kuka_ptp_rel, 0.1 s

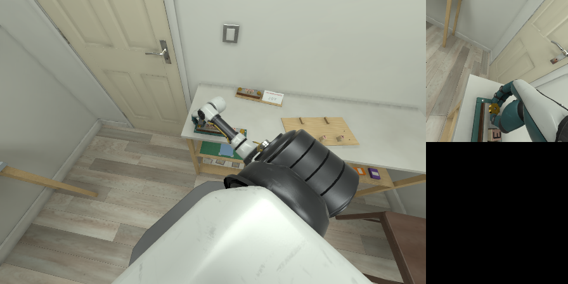R joints 8 25 93 33 -64 -14, 484 -352 40, 0 0 -100, 97 24 0, 19, tips 11 29 124, 24 63 125, 6 63 125, -9 41 57, -21 41 52. Torso joints 420. Base. Head -43 58. Camera 44 -51 708, 38 -35 -85, -68 -73 0

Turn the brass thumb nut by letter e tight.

PTP_REL {A1 -0.19, A2 -0.37, A3 0.25, A4 -1.26, A5 0.15, A6 1.64}
GRIP(3.8)
